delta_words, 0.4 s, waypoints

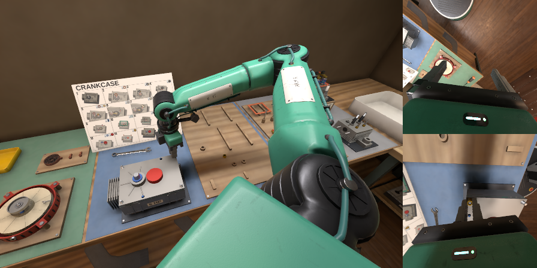R -106 499 440, 0 100 0, 49 0 -87, 12. L -517 171 -49, 0 100 0, -66 0 -75, 110. Base. Head -49 42. Camera 599, 0 68 74, 100 0 0

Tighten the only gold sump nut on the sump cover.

R away 2 tipaway 0 open 10 L right 0 tipaway 0 B500500500 E501500
